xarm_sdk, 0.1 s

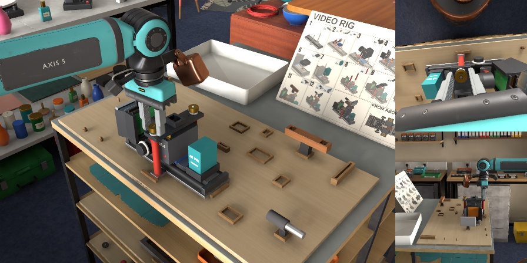R 467 -190 159, 0 0 -100, 17 99 0, 33. Base. Camera -151 -637 665, 73 39 -57, 47 -88 -1
arm.set_servo_cartesian([466.6, -189.9, 159.2, -179.8, 0.2, 170.3])
arm.set_gripper_position(255)
base.move(0.0, 0.0, 0.0)

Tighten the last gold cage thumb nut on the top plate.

arm.set_servo_cartesian([466.3, -190.6, 159.1, -179.8, 0.2, 205.8])
